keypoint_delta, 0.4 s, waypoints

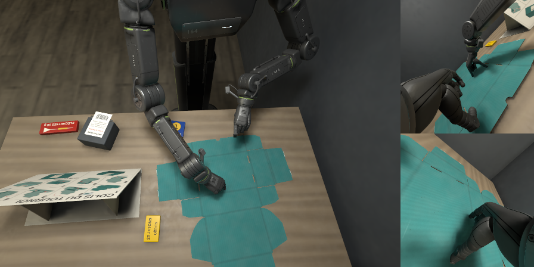R 93 817 154, 0 100 0, 93 0 -38, 56, tips 11 -7 104, 11 86 105, 5 37 60, -8 35 53, -18 33 48. L 172 721 355, -6 97 -25, 17 26 95, 31, tips 13 -9 91, 13 -70 91, 5 -37 63, -8 -34 56, -18 -33 50. Base. Camera 829, 4 90 43, 100 -4 0

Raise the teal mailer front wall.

R498509502515499495487500506t502502501i502498501m500500500r500500500l500500500 L491572496502500495502502504t500500500i500500500m500500500r500500500l500500500 B500500500
